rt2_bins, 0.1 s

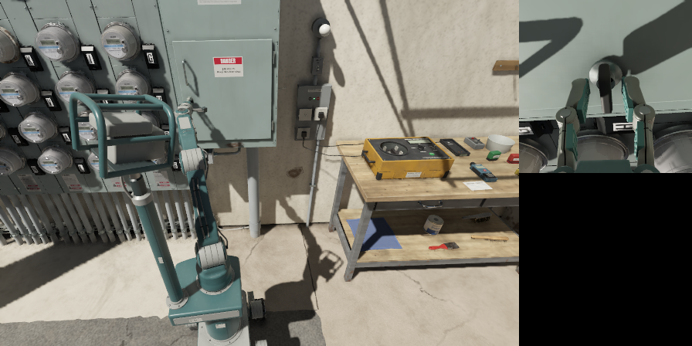R 761 86 455, 100 -9 -1, 0 2 -100, 26. Base. Camera -704 -114 995, 81 -10 -58, -13 -99 -1

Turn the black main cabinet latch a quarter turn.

0 128 128 128 128 128 128 127 128 128 128
